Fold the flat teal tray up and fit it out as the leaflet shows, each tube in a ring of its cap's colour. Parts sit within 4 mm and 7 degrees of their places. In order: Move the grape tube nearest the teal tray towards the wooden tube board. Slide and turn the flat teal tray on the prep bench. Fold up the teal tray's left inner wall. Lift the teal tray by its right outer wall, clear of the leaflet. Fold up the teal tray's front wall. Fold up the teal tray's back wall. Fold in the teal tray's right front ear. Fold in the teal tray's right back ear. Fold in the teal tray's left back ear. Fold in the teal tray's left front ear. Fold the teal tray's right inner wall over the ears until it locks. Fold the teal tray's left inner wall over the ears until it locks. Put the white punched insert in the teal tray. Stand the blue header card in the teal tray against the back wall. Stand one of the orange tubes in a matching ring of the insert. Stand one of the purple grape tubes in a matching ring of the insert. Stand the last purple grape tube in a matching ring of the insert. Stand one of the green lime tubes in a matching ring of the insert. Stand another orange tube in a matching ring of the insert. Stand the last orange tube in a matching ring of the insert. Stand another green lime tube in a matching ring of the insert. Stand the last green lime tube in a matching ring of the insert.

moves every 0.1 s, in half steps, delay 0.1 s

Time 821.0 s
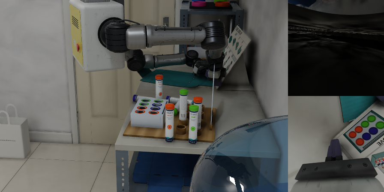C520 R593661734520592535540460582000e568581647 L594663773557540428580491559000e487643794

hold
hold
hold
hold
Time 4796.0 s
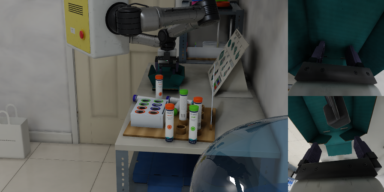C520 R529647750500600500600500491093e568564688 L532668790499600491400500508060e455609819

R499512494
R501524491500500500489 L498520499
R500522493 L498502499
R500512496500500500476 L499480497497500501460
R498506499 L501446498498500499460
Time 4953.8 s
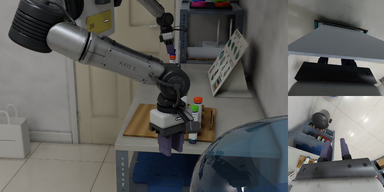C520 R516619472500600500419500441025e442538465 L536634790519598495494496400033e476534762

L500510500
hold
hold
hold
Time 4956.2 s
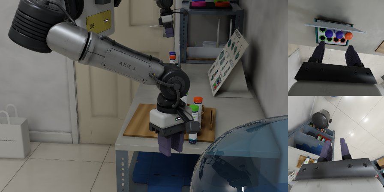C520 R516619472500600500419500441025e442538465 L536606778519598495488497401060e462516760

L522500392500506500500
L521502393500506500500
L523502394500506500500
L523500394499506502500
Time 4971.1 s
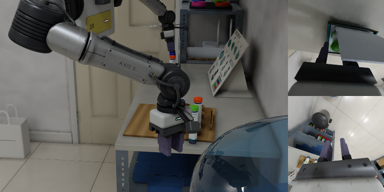C520 R516619472500600500419500441025e442538465 L537627801516599497493499400039e476534762

L492440445500502500500e454442498
L501442418500506500514e461440495
L506444410500506500500
L507450405500506500518
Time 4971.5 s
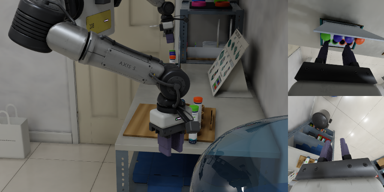C520 R516619472500600500419500441025e442538465 L536614786516599498490499400051e467522761

L507458401498506499500
L509470398498506499500
L509480395498504499500
L508488392498504499500
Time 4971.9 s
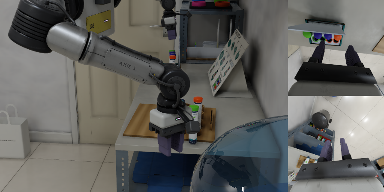C520 R516619472500600500419500441025e442538465 L538607764516599497486500401060e464514759

L508496392497506501500
L510500393499506502500e518502502
L510502393500506500500
L508500392
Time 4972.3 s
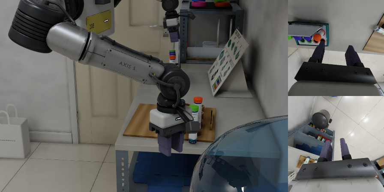C520 R516619472500600500419500441025e442538465 L539606741516599497482500402060e468513759

L508500392498504499500
L508500392498506499500
L508502392500506500500
L510502393499506502500
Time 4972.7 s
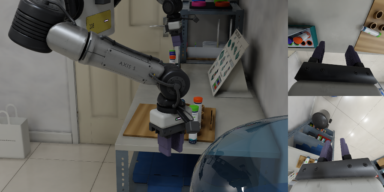C520 R516619472500600500419500441025e442538465 L541606717516599496478500402060e477518760

L510500393
L508500392500504500500
L508500392500506500500
L510500393498506499500
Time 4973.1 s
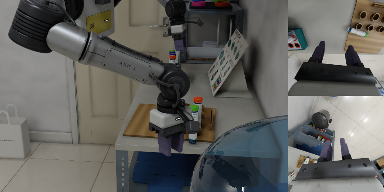C520 R516619472500600500419500441025e442538465 L543606694515599496475500403060e493531759

L509500395498506499500
L507502394500506500500
L508502392500506500500e598586445
L508500392e598578433
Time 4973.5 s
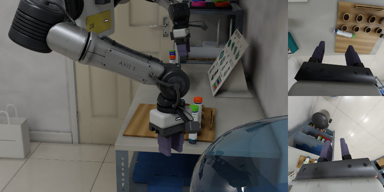C520 R516619472500600500419500441025e442538465 L544607671516599495471499404060e512550750

L510500393500504500500
L508504392500506500500
L508508392500506500500
L507510394500506500500
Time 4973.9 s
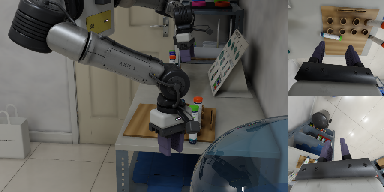C520 R516619472500600500419500441025e442538465 L546607647516599494467500405060e532565731

L507512394500506500500
L509514395500506500500
L509516395500506500500e548532396
L507516394
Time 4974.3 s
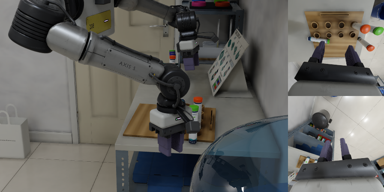C520 R516619472500600500419500441025e442538465 L547610624515599494463500407060e544575708

L509514395499504497500
L506518403498506499500
L505524416
L505532439500504500500
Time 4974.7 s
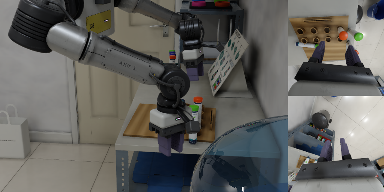C520 R516619472500600500419500441025e442538465 L549614603515599493460500408060e549580687

L503536469
L501530491
L500516500
hold
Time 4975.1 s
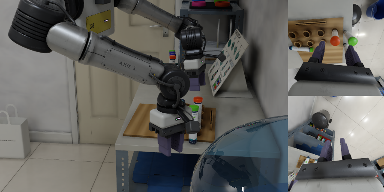C520 R516619472500600500419500441025e442538465 L549620599515599493459500409060e548583683

hold
hold
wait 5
L503498499
hold
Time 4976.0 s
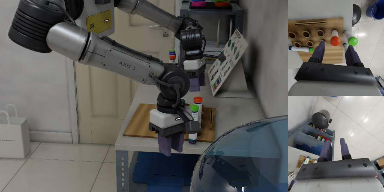C520 R516619472500600500419500441025e442538465 L549620599515599493459500409060e548583683

L500500500
hold
hold
L499522502500500500497
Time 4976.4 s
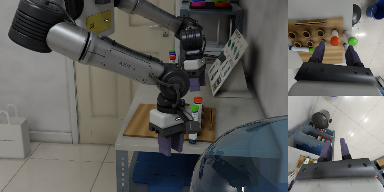C520 R516619472500600500419500441025e442538465 L549620599515599493459500409060e548583683

L498542503
L495550504e489516507
L498548503e490514505
L500544500e491514504
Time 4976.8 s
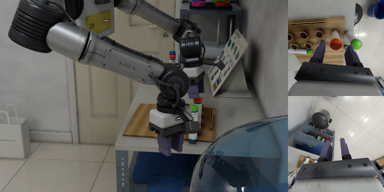C520 R516619472500600500419500441025e442538465 L549630600515599493459500409057e546587684

L500538500
L499522502
L500506500
hold
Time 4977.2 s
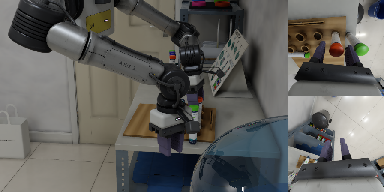C520 R516619472500600500419500441025e442538465 L549635600515599493459500409057e545589684

L500498500500500500473
hold
hold
hold
hold
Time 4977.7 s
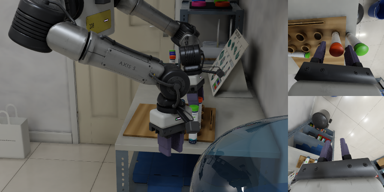C520 R516619472500600500419500441025e442538465 L549635600515599493459500409045e545588684

hold
hold
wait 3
L500478500500500500504
L500456504
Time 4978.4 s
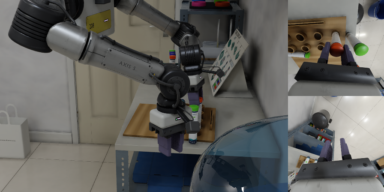C520 R516619472500600500419500441025e442538465 L549635600515599493459500409034e545588684

L502444523501498498500
L502444546501496498500
L501454574501496498500
L502466595502496497500
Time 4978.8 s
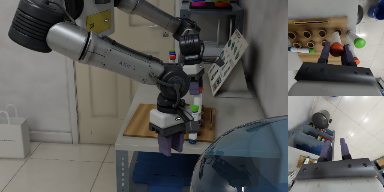C520 R516619472500600500419500441025e442538465 L549623606516598493461500408034e546582693

L500472606504494498500
L500472606504494498500e475458602
L502472607502494497500e467452602
L502472607501494498500e457450600
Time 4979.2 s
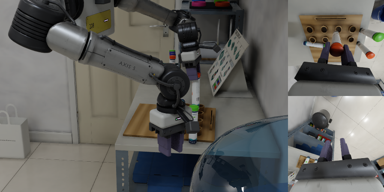C520 R516619472500600500419500441025e442538465 L549616629519598496464503407034e540574715

L502472607503494499500e449446598
L502472607504494498500
L500472606502494497500
L497476607502494497500
